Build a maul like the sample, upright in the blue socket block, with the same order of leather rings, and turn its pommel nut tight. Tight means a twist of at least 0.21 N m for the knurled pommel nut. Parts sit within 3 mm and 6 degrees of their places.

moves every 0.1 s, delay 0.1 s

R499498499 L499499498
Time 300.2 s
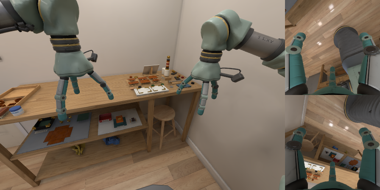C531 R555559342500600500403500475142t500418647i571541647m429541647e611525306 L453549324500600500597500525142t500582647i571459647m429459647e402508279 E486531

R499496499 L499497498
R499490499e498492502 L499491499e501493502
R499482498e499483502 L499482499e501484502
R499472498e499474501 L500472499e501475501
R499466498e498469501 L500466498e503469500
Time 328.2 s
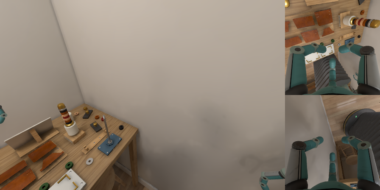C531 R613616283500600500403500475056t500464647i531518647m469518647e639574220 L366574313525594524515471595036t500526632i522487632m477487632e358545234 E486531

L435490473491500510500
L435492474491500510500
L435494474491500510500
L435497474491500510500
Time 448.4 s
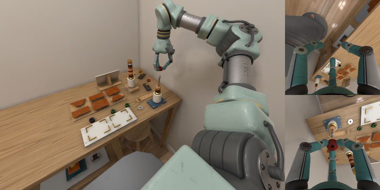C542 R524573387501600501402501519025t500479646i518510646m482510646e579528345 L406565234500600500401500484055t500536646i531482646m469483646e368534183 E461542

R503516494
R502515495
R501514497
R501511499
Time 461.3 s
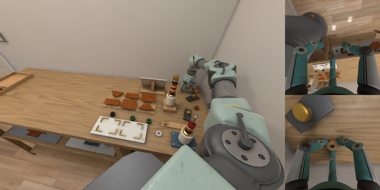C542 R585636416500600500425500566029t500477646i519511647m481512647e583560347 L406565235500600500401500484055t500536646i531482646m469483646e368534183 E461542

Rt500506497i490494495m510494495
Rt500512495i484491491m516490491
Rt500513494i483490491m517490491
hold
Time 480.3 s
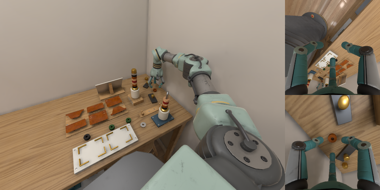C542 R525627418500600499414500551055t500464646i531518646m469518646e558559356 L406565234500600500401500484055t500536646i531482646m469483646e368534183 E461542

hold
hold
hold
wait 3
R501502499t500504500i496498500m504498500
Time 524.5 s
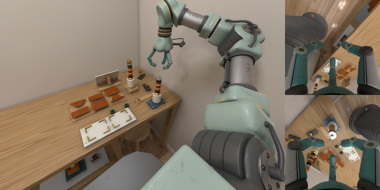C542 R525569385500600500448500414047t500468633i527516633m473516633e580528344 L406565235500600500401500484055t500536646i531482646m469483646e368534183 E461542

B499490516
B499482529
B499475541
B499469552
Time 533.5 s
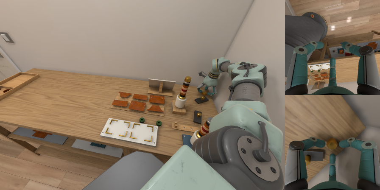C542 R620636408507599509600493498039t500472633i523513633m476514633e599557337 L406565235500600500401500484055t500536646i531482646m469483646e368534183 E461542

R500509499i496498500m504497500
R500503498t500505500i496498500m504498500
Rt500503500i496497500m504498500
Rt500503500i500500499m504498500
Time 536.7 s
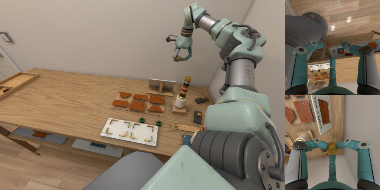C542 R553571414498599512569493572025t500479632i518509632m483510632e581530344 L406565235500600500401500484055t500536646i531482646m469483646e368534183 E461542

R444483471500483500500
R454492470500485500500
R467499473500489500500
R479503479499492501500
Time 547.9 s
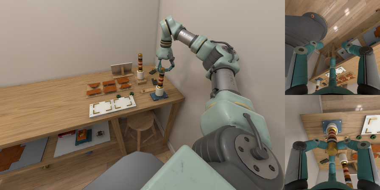C542 R531586402500600500408500540024t500478632i517508632m483508632e575546350 L406565235500600500401500484055t500536646i531482646m469483646e368534183 E461542

R500499500500559500500
R500499499500559500500
R501499500500558500500
R501499499500547500500
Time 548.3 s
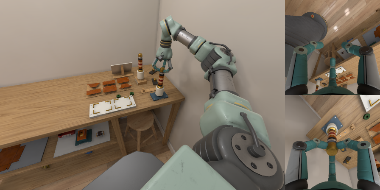C542 R531586403500600500452500588024t500478632i517508632m483508632e575548351 L406565235500600500401500484055t500536646i531482646m469483646e368534183 E461542

R501499499500529500500
hold
hold
hold
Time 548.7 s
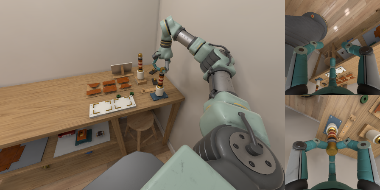C542 R531586403500600500476500597024t500478632i517509632m483508632e574549351 L406565235500600500401500484055t500536646i531482646m469483646e368534183 E461542

R500498499t500506497
Rt500503499i497498499m503498498
R500497499500497500500t500499500i500500501m500500501
R500498498500479500500t500498500i501501500m499501500
R500498497500457500500t500497500i502501500m498501500
R500498497500440500500t500497499i503501499m497502499e500488499
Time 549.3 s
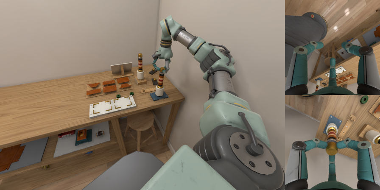C542 R531586403500600500465500594027t500476632i518510632m481509632e575548351 L406565234500600500401500484055t500536646i531482646m469483646e368534183 E461542

R500498497501432500500
R500498498501431500500t500500499
R501498498501430500500t500501500i502502500m499501500
R501498498500430500500t500501501i501502501m499502501
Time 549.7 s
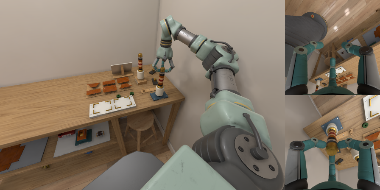C542 R531586402500600500411499546032t500474631i521510632m479511632e576545350 L406565234500600500401500484055t500536646i531482646m469483646e368534183 E461542

R501498498500430500500t500500501i501502501
R501499498500430500500
R501498498500430500500
R501498498501430500500
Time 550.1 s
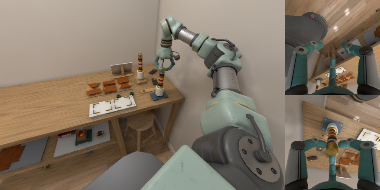C542 R531586402500600500405500470034t500475632i522512632m478512632e576542350 L406565235500600500401500484055t500536646i531482646m469483646e368534183 E461542

R501498498501430500500
R501498498501430500500
R502499499500430499500
R501498499500430500500
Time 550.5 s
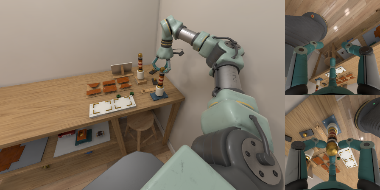C542 R532586402499600500454500411034t500475632i522512632m478512632e577540349 L406565235500600500401500484055t500536646i531482646m469483646e368534183 E461542

R501498500500430500500
R500498500500430500500
R501499500501430500500
R501499499501430500500
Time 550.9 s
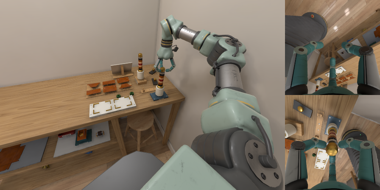C542 R532586402500600500530500405034t500475632i522512632m478512632e577538349 L406565235500600500401500484055t500536646i531482646m469483646e368534183 E461542

R501498499501430500500
R500498499500430500500
R500498500500430500500
R499499500500430500500
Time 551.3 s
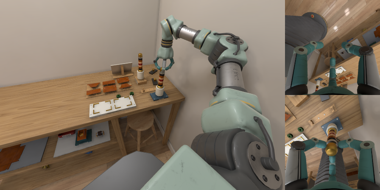C542 R532586403500600500589500454034t500475632i522512632m478512632e576537348 L406565234500600500401500484055t500536646i531482646m469483646e368534183 E461542

R499498500500430500500
R499498499500430500500
R499498499501430500500
R499498499501430500500
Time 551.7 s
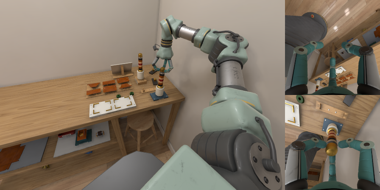C542 R532586403500600500595500530034t500475632i522512632m478512632e576535348 L406565234500600500401500484055t500536646i531482646m469483646e368534183 E461542

R499499499501430500500
R499498498500430500500
R499498498500434500500
R500498498500452500500
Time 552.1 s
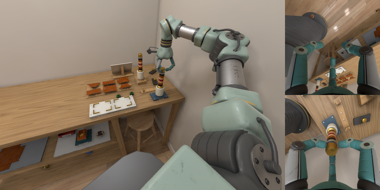C542 R531586403500600500546500589034t500475632i522512632m478512632e576533348 L406565234500600500401500484055t500536646i531482646m469483646e368534183 E461542

hold
hold
hold
hold
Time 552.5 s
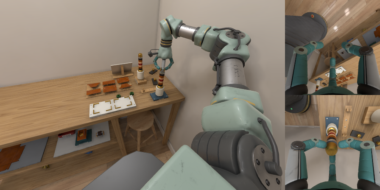C542 R531586403500600500516500599034t500475632i522512632m478512632e576533348 L406565235500600500401500484055t500536646i531482646m469483646e368534183 E461542

hold
Rt500505500i496498500m504498500
hold
Rt500505500i496498500m504498500
Rt500500499i498499499m502499499
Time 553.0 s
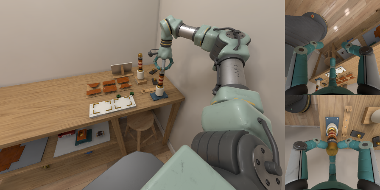C542 R531586403500600500516500599027t500479633i519510633m481511633e576533348 L406565235500600500401500484055t500536646i531482646m469483646e368534183 E461542

Rt500503497i494497496m507496495
Rt500506496i491495494m510494493
Rt500507496i491495494
Rt500507496i491495494m510494493
R500498499500511500500m510494494
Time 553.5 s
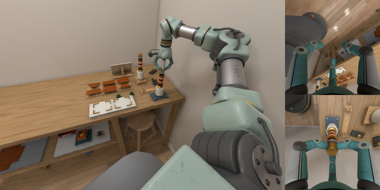C542 R531586403500600500516500599025t500479631i517509631m482510631e576533348 L406565234500600500401500484055t500536646i531482646m469483646e368534183 E461542

R500498499500532500500i492495495
R501498499500553500500t500506497i492496495m509494495
R501498499500566500500m508494495
R502498499500570500500
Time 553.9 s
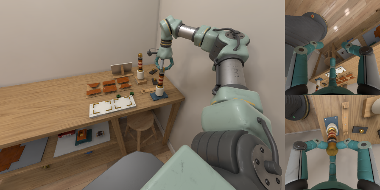C542 R531586403500600500550500587024t500479631i517509631m483511631e576534348 L406565234500600500401500484055t500536646i531482646m469483646e368534183 E461542

R502498498500571500500
R502498498500571500500t500508496i490496494m509492493
R501498498500571500500t500508495i488495493m510492492
R501498498500571500500i489495493
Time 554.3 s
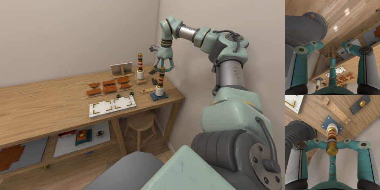C542 R532586403500600500597500525024t500479631i517509631m483510631e576536348 L406565234500600500401500484055t500536646i531482646m469483646e368534183 E461542

R501498498500571500500m510492493
R501498497500571500500
R500498497500572500500
R500498497500572500500
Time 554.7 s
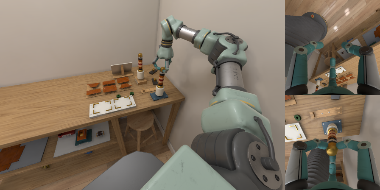C542 R532586403499600500586500449024t500479631i517509631m483510631e577538348 L406565234500600500401500484055t500536646i531482646m469483646e368534183 E461542

R500498497500571500500
R500498497500571500500
R500498497500571500500
R499498497500571500500
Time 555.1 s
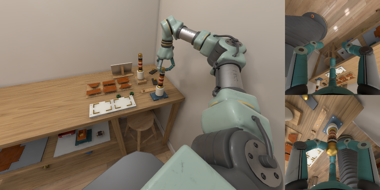C542 R532586402499600500523500403024t500479631i517509631m483510631e577540349 L406565234500600500401500484055t500536646i531482646m469483646e368534183 E461542

R499498498500571500500
R499498498500571500500
R499498498500572500500i490496494m509491493
R499498498500572500500
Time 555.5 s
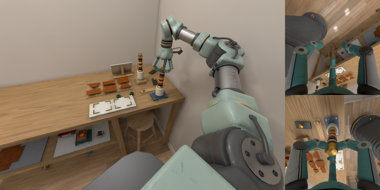C542 R532586402500600500447500415024t500479631i517509631m483510631e577542349 L406565234500600500401500484055t500536646i531482646m469483646e368534183 E461542

R499498498500571500500
R499498499500571500500
R499498499500571500500
R499498499500571501500
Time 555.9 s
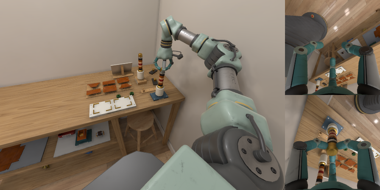C542 R531586402500600500402500479024t500479631i517509631m483510631e576544350 L406565234500600500401500484055t500536646i531482646m469483646e368534183 E461542

R499498499500571501500
R499498499500571501500
R499498500500571500500
R499498500500571500500
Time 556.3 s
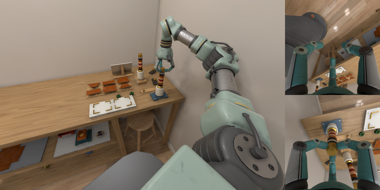C542 R531586402500600500417500555024t500479631i517509631m482510631e575547351 L406565234500600500401500484055t500536646i531482646m469483646e368534183 E461542

R500498500500571500500
R500498499500560500500
R501498499500539500500
Rt500507496i492497495m507492494
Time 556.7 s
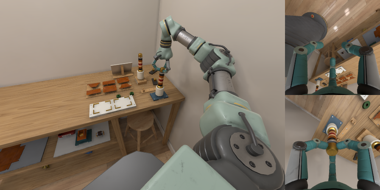C542 R531586403500600500476500597024t500479631i517509631m482510631e574549351 L406565234500600500401500484055t500536646i531482646m469483646e368534183 E461542

Rt500505497i494498497m505493496
hold
hold
Rt500504498i495498498m505495497
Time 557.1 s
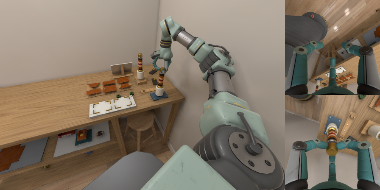C542 R531586403500600500485500599025t500479631i517509631m482509631e574549351 L406565234500600500401500484055t500536646i531482646m469483646e368534183 E461542

Rt500502499i498499499m502498499
Rt500499500i501500500m500501500
Rt500498500i502501500m498501500
R500498498t500497500i502502500m498501500
hold
Ri501501500
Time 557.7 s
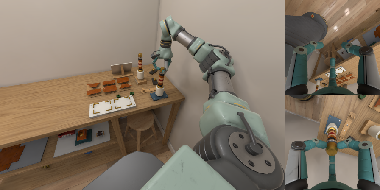C542 R531586403500600500485500599031t500475632i519511631m480511632e574549351 L406565234500600500401500484055t500536646i531482646m469483646e368534183 E461542

Ri502501500m499501500
R500498499500496500500t500500501i502501501
R500498498500478500500i502501501m499502501
R500498498500456500500t500500501
R500499498500439500500
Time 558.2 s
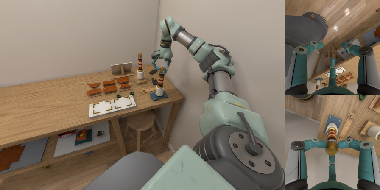C542 R531586403500600500474500597033t500475632i521512632m479512632e574549351 L406565234500600500401500484055t500536646i531482646m469483646e368534183 E461542

R500499497500432500500i501501500
R500499497500430500500
R500498497500429500500
R501498497500429500500
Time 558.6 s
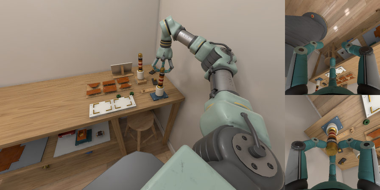C542 R531586402500600500415500553034t500475633i522513632m479513633e575546351 L406565234500600500401500484055t500536646i531482646m469483646e368534183 E461542

R501498498500429500500
R501498498500429500500
R501499498500429500500
R501498498500429500500
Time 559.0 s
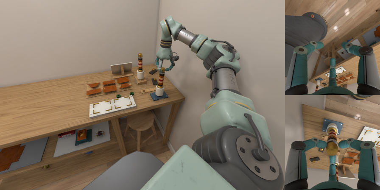C542 R531586402500600500403500477034t500475633i522513632m479513633e576544350 L406565234500600500401500484055t500536646i531482646m469483646e368534183 E461542

R501498498500429500500
R501498499501429500500
R501498499500429500500
R501499499500429500500
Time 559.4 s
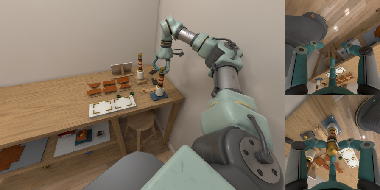C542 R532586402500600500449500414034t500475633i522513632m479513633e577542349 L406565234500600500401500484055t500536646i531482646m469483646e368534183 E461542

R501498499500429500500
R501499499500429500500
R501498500501429500500
R501498500500429500500
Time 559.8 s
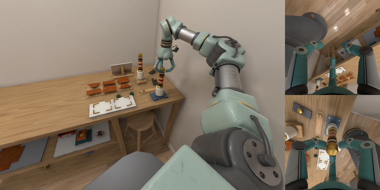C542 R532586402500600500525500403034t500475633i522513632m479513633e577539349 L406565235500600500401500484055t500536646i531482646m469483646e368534183 E461542

R501498500500429500500
R500498499500429500500
R500498500500429500500
R500498499500429500500
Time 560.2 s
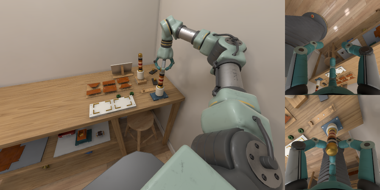C542 R532586403500600500587500450034t500475633i522513632m479513633e576537349 L406565234500600500401500484055t500536646i531482646m469483646e368534183 E461542

R500498500500429500500
R499499499500429500500
R499498499500429500500
R499499499500429500500
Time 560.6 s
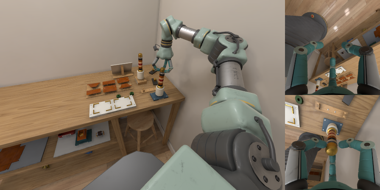C542 R532586403500600500596500527034t500475633i522513632m479513633e576535348 L406565234500600500401500484055t500536646i531482646m469483646e368534183 E461542

R499499499500429500500
R499498499500429501500
R499498498500433501500
R500498498500452500500
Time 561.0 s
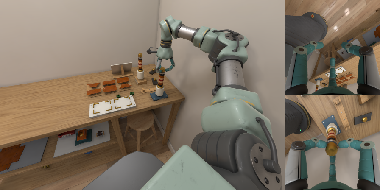C542 R531586403500600500548500588034t500475633i522513632m479513633e576534348 L406565234500600500401500484055t500536646i531482646m469483646e368534183 E461542

R500498498501473500500
hold
hold
hold
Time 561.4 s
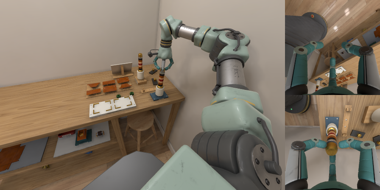C542 R531586403500600500517500599034t500475633i522513632m479513633e576533348 L406565235500600500401500484055t500536646i531482646m469483646e368534183 E461542

hold
Rt500505500i496498500m504497500
hold
Rt500505500m505497500
Rt500499499m501499499
Rt500504497i494496496m508495495
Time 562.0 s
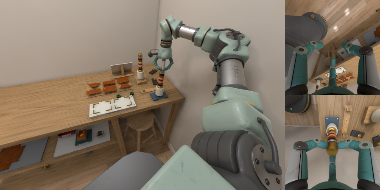C542 R531586403500600500517500599027t500478633i519511632m481511633e576533348 L406565235500600500401500484055t500536646i531482646m469483646e368534183 E461542

Rt500509493i488493491m514491489
Rt500513492i485491488m517490487
Rt500509495i490495494m511493492
R500498498500512500500t500507497i492496496m509494494
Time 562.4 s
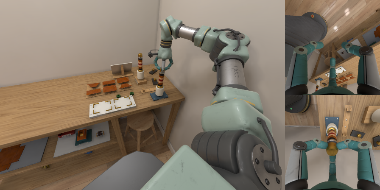C542 R531586403500600500517500599024t500479632i517510631m483510632e576534348 L406565234500600500401500484055t500536646i531482646m469483646e368534183 E461542

R500498499500533500500
R501498499500553500500
R501498500500565500500t500506497i493496496m508494495
R502498499500570500500
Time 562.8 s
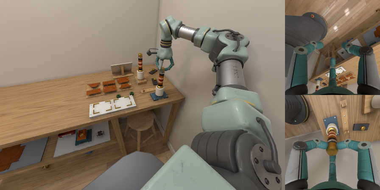C542 R531586403500600500559500581024t500479632i517510631m483510632e576535348 L406565234500600500401500484055t500536646i531482646m469483646e368534183 E461542

R502498499500571500500m507494495
R502498498500571500500i492496495m508494494
R501498498500571500500t500507496i491495495m510493493e499501500
R501498498500571500500t500508495i490495494m511492492
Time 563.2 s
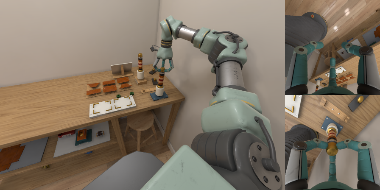C542 R532586403500600500599500515024t500479632i517509631m483510632e576536348 L406565234500600500401500484055t500536646i531482646m469483646e368534183 E461542

R501498498500571500500
R501498498500571500500
R501498497500571500500
R500498497501571500500
